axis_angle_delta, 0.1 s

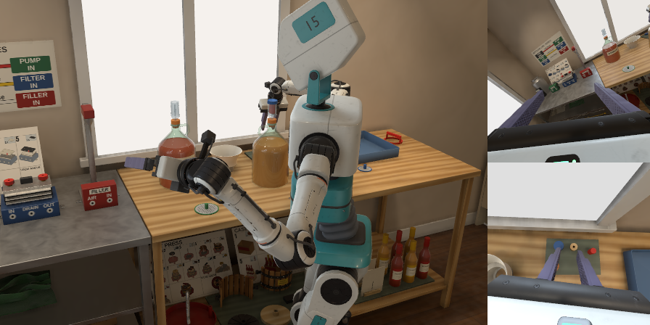R 351 -776 158, 22 -40 -89, -88 -48 0, 41. L 426 482 452, 73 -63 -27, -67 -61 -41, 128. Base. Camera -25 1582 950, 19 -91 -38, -98 -21 1

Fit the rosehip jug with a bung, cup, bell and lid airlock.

right position: -2.8 -3.5 -2.6; rotation: -0.12 0.01 -0.99 4.0
left position: 0.0 0.0 0.0
base: 0.0 0.0 0.0
